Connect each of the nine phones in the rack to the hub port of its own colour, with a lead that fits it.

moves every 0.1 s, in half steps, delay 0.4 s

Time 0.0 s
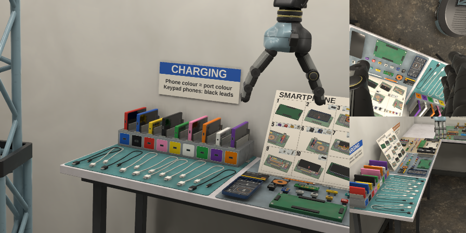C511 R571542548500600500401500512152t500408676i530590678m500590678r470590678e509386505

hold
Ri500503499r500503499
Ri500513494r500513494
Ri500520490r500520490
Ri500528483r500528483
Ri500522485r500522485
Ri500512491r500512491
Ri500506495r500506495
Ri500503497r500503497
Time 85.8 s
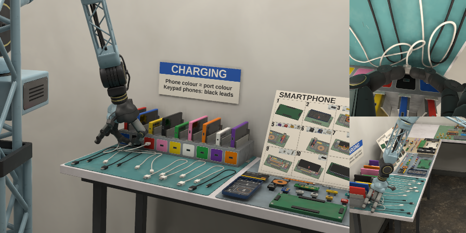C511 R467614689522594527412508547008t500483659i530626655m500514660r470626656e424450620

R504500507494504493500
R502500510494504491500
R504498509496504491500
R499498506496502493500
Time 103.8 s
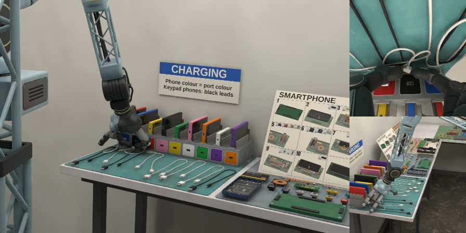C511 R470619690521586546412496548017t500479658i530625657m500519660r470622660e426454622

Rt500499501
hold
hold
R503504505500500500500
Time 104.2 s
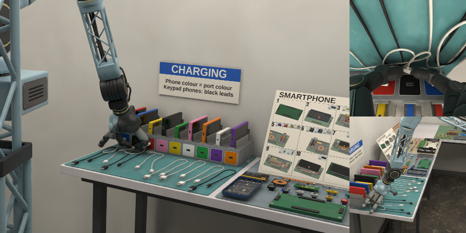C511 R470619690523586545413498548017t500479658i530625657m500519660r470622660e423455623

R503504505500502500500
R501504506500504500500
R503504505500504502500t500499501
Rm500500501
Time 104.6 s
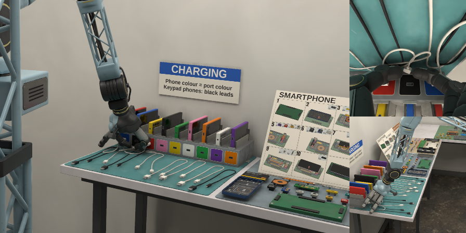C511 R470619690523586545413498549017t500479658i530625657m500519660r470622660e423455623

hold
R503504504498500500500m500501501
hold
hold
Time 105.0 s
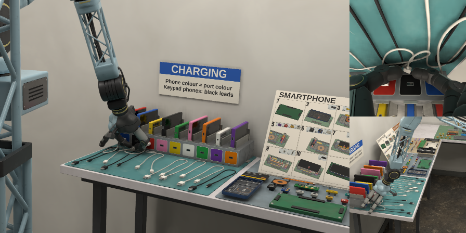C511 R470619691525586545415498552017t500479658i530625657m500518659r470622660e420455624

R503504504500498502500t500500501
hold
hold
Rt500502500m500499500r500503497
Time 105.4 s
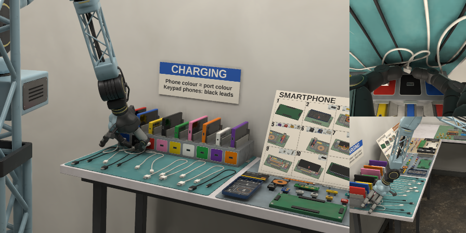C511 R470619691526586544415499552017t500478658i530625657m500518660r470622660e419456624

Rt500506500m500495500
R501504504
Rm500495500
Rt500505500m500495500
Rt500501498i500499501m500497498r500503497
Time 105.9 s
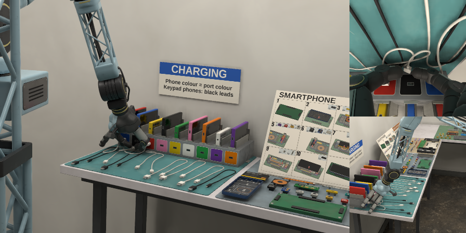C511 R470619691525586544415498552014t500480658i530625657m500517660r470621660e420455624

Rt500505497i500495505m500492496r500500499
Rt500508495i500493506m500488493r500496503
Rt500509495i500493506m500487493r500493505
Ri500492506r500493506
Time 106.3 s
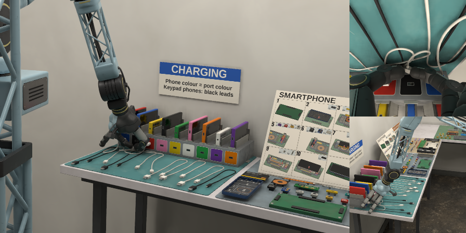C511 R470619691525586544415498552009t500482659i530625657m500514661r470621660e420456624

Ri500492506r500493505
Ri500492506r500494504
Ri500492505
Ri500492505r500493504
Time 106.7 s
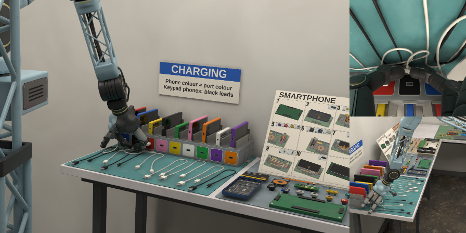C511 R470619691525586545414498551009t500482659i530617663m500514661r470615665e420455624

Ri500492505r500493505
Ri500492505r500492505
hold
Ri500492505r500496502
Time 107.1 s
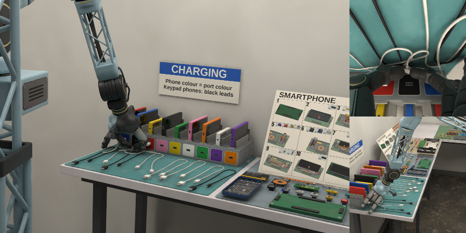C511 R470619691524586545414498551009t500482659i530614665m500514661r470611668e421455624

Ri500492505r500495503
R507500496r500494504
R505498495r500493504
R502494491
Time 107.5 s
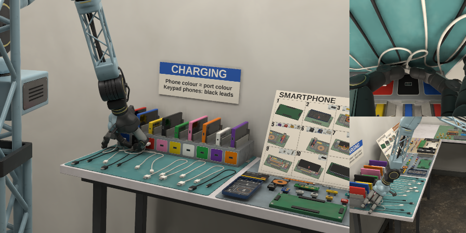C511 R469619691524586545414497551009t500482659i530613666m500514661r470608670e421455624

R501488487i500492505r500495503
R499484486i500492505r500494503
R497482484
R495484485i500492505
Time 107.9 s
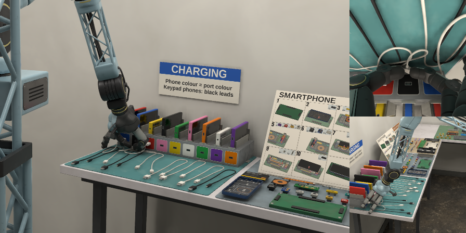C511 R469619691524586545414498551009t500482659i530612667m500514661r470606671e420455624

R493484485i500492505r500495502
R494488489t500508495i500492504m500489494r500495502
R494492493t500506497m500492496r500495502
R497496496t500505497i500498501m500493497
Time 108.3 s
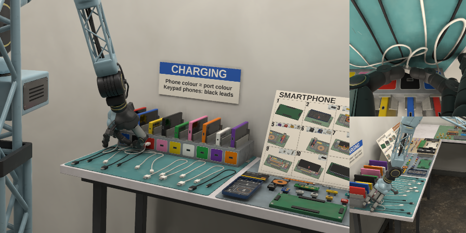C511 R469615688525586544414498552009t500482659i530604672m500514661r470601674e419451622

Ri500499500r500499500
Ri500500499r500501499
Ri500501499r500502499
Ri500507496r500505498
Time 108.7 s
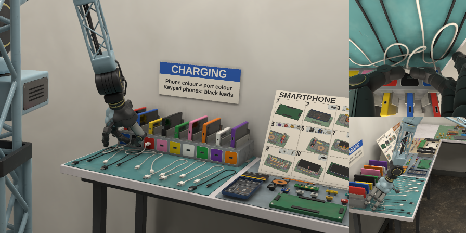C511 R467613686525586544414498552009t500482659i530596676m500514661r470595676e418448621

Ri500508496r500508496
Ri500508496r500508496
Ri500507496r500508496
Ri500507496r500507496
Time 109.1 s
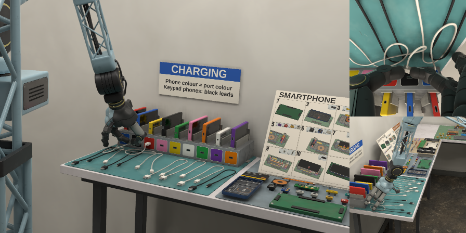C511 R467613686525586544414498552009t500482659i530597675m500514661r470596675e418448621

Ri500507495r500507495
Ri500507495r500507495
Ri500507495r500507495
hold
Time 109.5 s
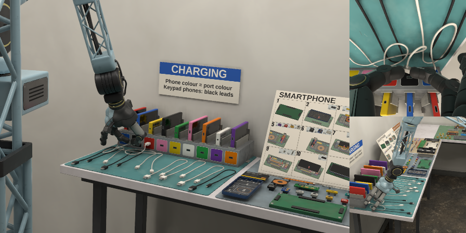C511 R467613686525586544414498552009t500482659i530607669m500514661r470607670e418448621

hold
R496496489
R488494474
R482490453
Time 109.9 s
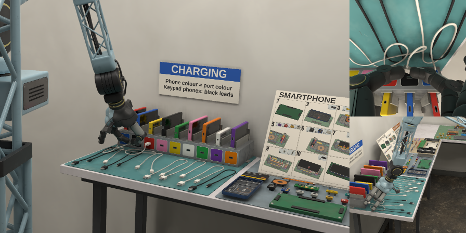C511 R467613686525586544414498552009t500482659i530615664m500514661r470614665e418448621

R480490437500498500500
R485492417500492502500
R496500403501486504500
R522510403503480504500e569492479
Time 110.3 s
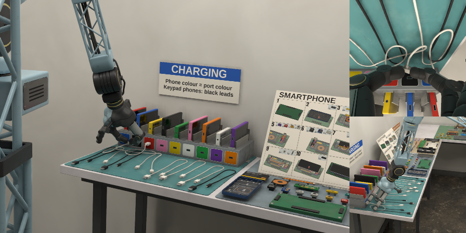C511 R465612681525586544414498552009t500482659i530616663m500514661r470615664e416446620

R546520419503478505500e594512482
R558530457503482505500e601524485
R560532492503488504500
R539530508500494502500
